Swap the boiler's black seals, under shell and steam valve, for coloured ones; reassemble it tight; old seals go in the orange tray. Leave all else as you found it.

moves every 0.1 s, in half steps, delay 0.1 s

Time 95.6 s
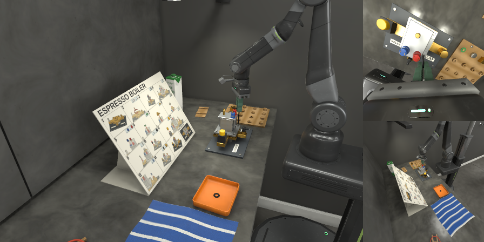C528 R560633517500600500486500599004e604506474

R502464500500502500500
R502430500500516500500
R500400498500530500500
R495394495500534500500
R483408488498534500500
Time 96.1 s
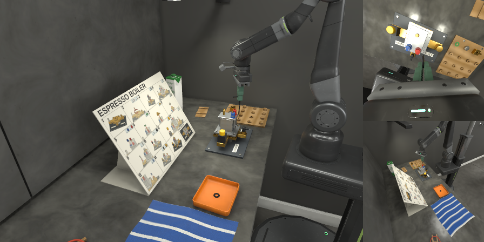C528 R560616517500600501499499600004e614503468

R452442470498536499500
R425476452500538498500
R411502443500536500500
R418516447499536502500
R447550465499536502500
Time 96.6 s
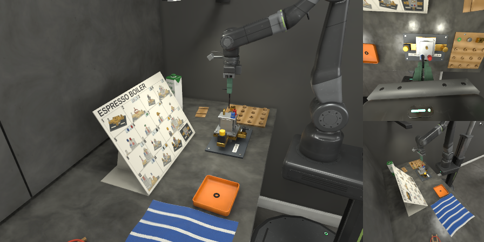C528 R543606507501600500532499595004e614503465

R476584483499534502500
R493596496500532500500
R500584500500528500500
R502550500
R502516500500504502500
